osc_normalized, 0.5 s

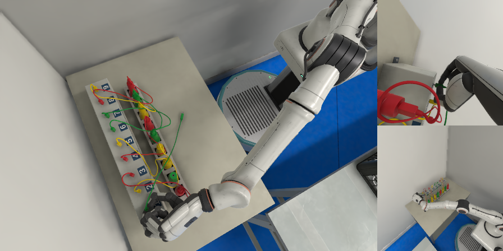R 945 270 167, 64 -65 -41, 74 67 9, 0, tips 24 52 154, 26 79 157, 9 64 89, -15 62 79, -32 59 72. Base. Camera 849 273 891, -20 -25 -95, -89 45 7

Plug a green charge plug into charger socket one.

[0.000, -0.009, -0.021, 0.008, -0.017, 0.001, 1.00, 0.000, 0.000, 0.000, 0.000, 0.000, 0.000, 0.000, 0.000, 0.000, 0.000, 0.000, 0.000, 0.000, 0.000, 0.000, 0.000, 0.000, 0.000]
